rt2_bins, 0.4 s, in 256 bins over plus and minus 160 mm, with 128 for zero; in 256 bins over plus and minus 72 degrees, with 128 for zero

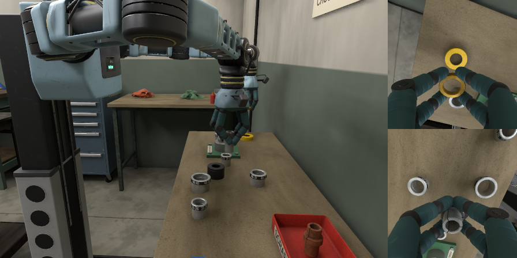R 456 -141 140, 0 -2 -100, -99 -17 0, 0, tips 19 -6 130, 19 7 129, -19 14 131, -19 -13 131. L 596 283 141, 0 0 -100, 22 -97 0, 7, tips 19 11 130, 19 -12 130, -19 -15 130, -19 14 130. Base. Camera 345 -790 351, 2 96 -27, 100 -2 0

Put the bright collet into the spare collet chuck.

0 134 206 133 128 128 141 255 128 128 128 128 128 128 128 128 128 128 128 128 128 128 128 128 128 128 255 128 128 128 128 128 128 128 128 128 128 128 128 128 128 128
